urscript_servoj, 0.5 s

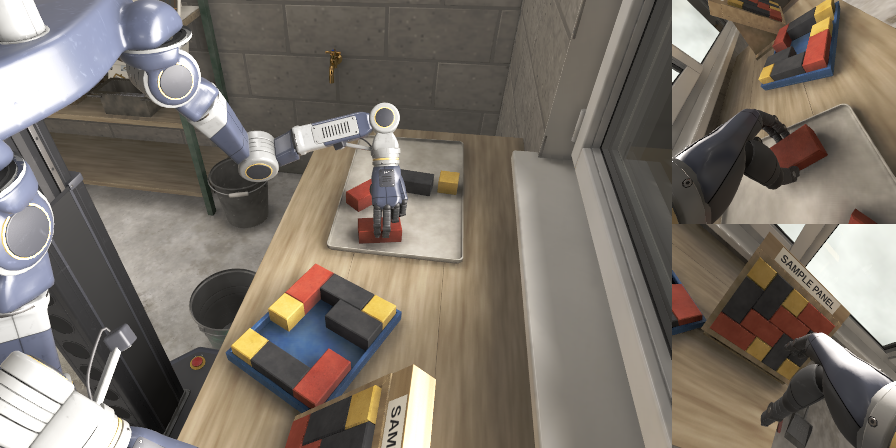R joints 91 18 -47 129 38 -106 -19, 340 -357 176, 0 0 -100, 100 0 0, 96, tips 15 -12 123, 21 106 124, 4 106 125, -13 107 122, -28 104 102. L joints 51 35 -36 72 58 -101 -86, 464 305 44, 0 0 -100, -23 97 0, 44, tips 15 -16 125, 24 -75 125, 6 -75 125, -10 -40 65, -21 -39 58. Torso joints 561. Base. Camera 572 -522 775, -19 73 -66, 98 21 -4
servoj([1.5854, 0.3185, -0.8248, 2.2497, 0.6696, -1.8414, -0.3301]) # right
rq_move(0) # right
set_thumb([0.015, -0.012, 0.123]) # right
set_index([0.021, 0.106, 0.124]) # right
set_middle([0.004, 0.106, 0.125]) # right
set_ring([-0.013, 0.107, 0.122]) # right
set_little([-0.028, 0.104, 0.102]) # right
servoj([0.8953, 0.6131, -0.6273, 1.2530, 1.0063, -1.7548, -1.5007]) # left
rq_move(138) # left
set_thumb([0.015, -0.016, 0.125]) # left
set_index([0.024, -0.075, 0.125]) # left
set_middle([0.006, -0.075, 0.125]) # left
set_ring([-0.010, -0.040, 0.065]) # left
set_little([-0.021, -0.039, 0.058]) # left
set_torso([0.561])
set_base([0.000, 0.000, 0.0000])

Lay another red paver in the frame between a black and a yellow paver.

servoj([1.5870, 0.3182, -0.8237, 2.2504, 0.6715, -1.8425, -0.3314]) # right
servoj([0.8941, 0.6270, -0.6178, 1.2881, 1.0178, -1.7886, -1.4662]) # left
rq_move(180) # left
set_thumb([0.019, -0.060, 0.109]) # left
set_index([0.022, -0.052, 0.119]) # left
set_middle([0.005, -0.053, 0.117]) # left
set_ring([-0.010, -0.040, 0.060]) # left
set_little([-0.020, -0.040, 0.055]) # left
